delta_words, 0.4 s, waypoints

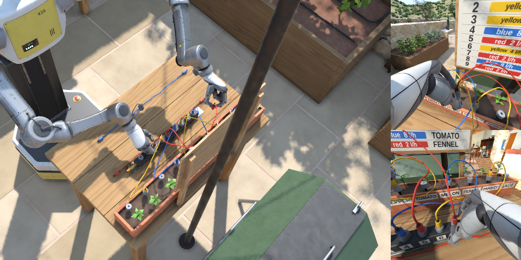R 1 1652 789, 55 82 15, 29 -1 -96, 14, tips 16 30 122, 18 72 123, 7 47 80, -11 44 71. L 245 1474 899, -9 82 -57, -99 0 14, 1, tips 18 -38 123, 19 -62 123, 7 -49 67, -11 -47 60. Base. Camera 1708, 10 88 47, 99 -11 0

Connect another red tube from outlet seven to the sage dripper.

R up 1 near 1 open 1t500500500i500500500m500500500r500500500 L right 0 close 1t502487495i502511495m500500500r500500500
